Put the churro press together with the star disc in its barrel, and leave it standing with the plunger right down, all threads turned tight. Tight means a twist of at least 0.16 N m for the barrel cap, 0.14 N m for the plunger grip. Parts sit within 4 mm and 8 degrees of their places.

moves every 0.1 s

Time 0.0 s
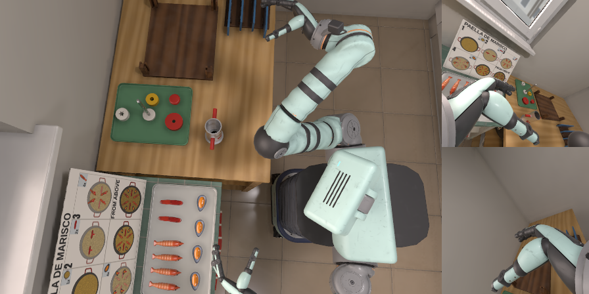C578 R527644359402516494495509599080t513490603i520589604m505590605e534679294 L508674227510520597593463498081t513510603i518411604m503411605e556704135

R501499501 L501498501
hold
Ri501500500
Rm501500500
Ri502500500m502500500
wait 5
R504495501 L503495501e501497500
R506487501500500501500e503492499 L505487501500500501500e506486500
R506481501e504488499 L505480501e509478500
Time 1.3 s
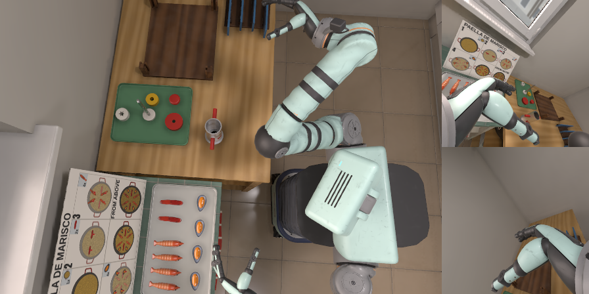C578 R528641359401516494495509599080t513490603i520589604m505590605e535677294 L509672227510520597593463498081t513510603i518411604m503411605e558701135

R504481501e501491501 L504480500e508477501
R499487501e496499505 L500487501e505483501
R494497501500500499500e494506505 L495497501500500499500e499492502
R494502501 L495501501
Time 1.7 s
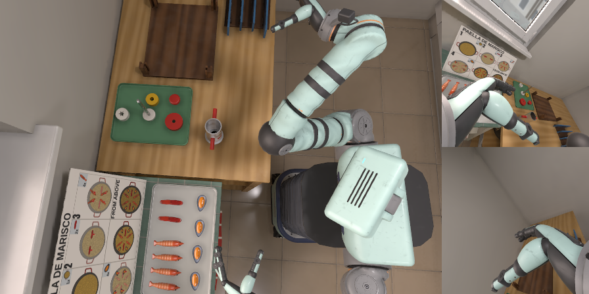C578 R528636359401516494495509599080t513490603i520589604m505590605e535674296 L509666227510520597593463498081t513510603i518411604m503411605e561693135

L498501500
hold
hold
hold
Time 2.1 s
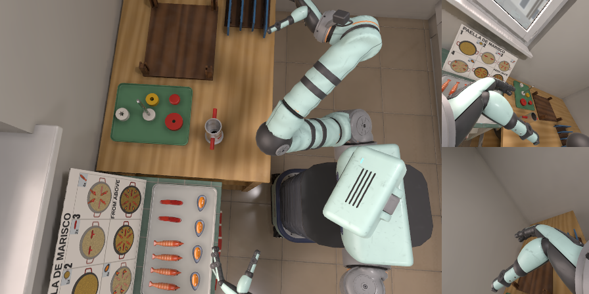C578 R527637359402516494495509599080t513490603i520589604m505590605e535674296 L508667227510520598593463498081t513510603i518411604m503411605e561694135

Re497504505
Re493508513
Re492510514
hold
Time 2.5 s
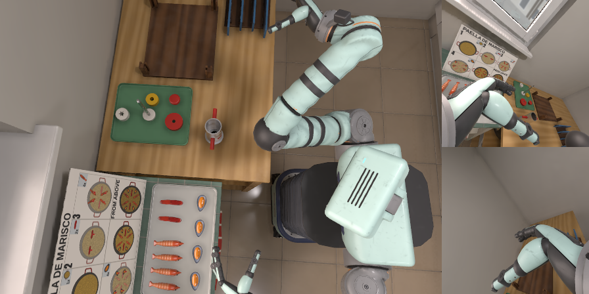C578 R527636359401516494495509600080t513490603i520589604m505590605e533676300 L509667227510520597593463498081t513510603i518411604m503411605e561694135

hold
hold
hold
hold
